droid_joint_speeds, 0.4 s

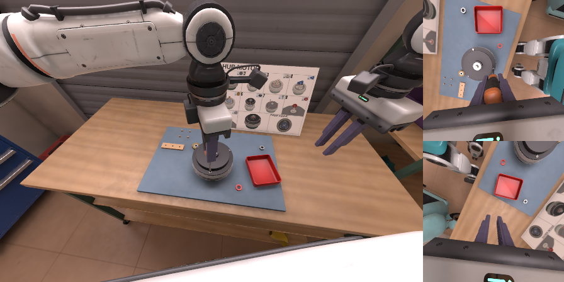R joints 99 80 -79 122 102 -105 -50, 342 -353 210, 0 1 -100, 100 7 0, 20. L joints 104 7 -87 97 104 -93 7, 372 -37 205, 0 0 -100, -99 -12 0, 29. Torso joints 384. Base. Head -8 49. Camera 147 -11 510, 65 -9 -75, -14 -99 0

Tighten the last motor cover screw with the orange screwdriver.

[0.00, 0.00, 0.00, 0.00, 0.00, 0.00, 0.00, 0.84, -0.14, -0.02, 0.14, -0.02, -0.12, -0.14, -2.22, 1.00, -0.001, 0.000, 0.000, 0.000, 0.00, 0.00]
